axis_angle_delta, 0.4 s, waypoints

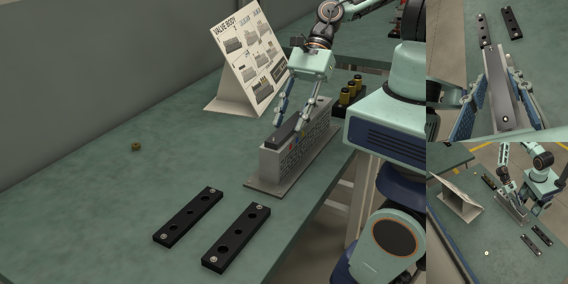R 266 114 963, -16 70 -69, 98 22 0, 44. Base. Camera -246 796 1410, 65 -56 -51, -67 -74 -5

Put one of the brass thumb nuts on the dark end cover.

position: 3.0 1.9 3.0; rotation: -0.35 -0.66 0.66 8.0; gripper: 4.8
